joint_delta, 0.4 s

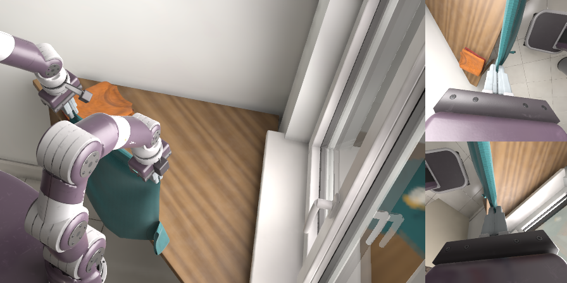R joints -7 -14 20 127 -3 33 100, 350 -161 397, 25 0 -97, 97 0 25, 4. L joints -11 -11 17 127 -4 32 103, 358 140 398, 27 -1 -96, -96 2 -27, 5. Torso joints 757. Base. Camera -355 -704 1604, 56 32 -76, 61 -78 12

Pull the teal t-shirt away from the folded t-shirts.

R499492490497503520494497 L497485490504499522507502 B500500500
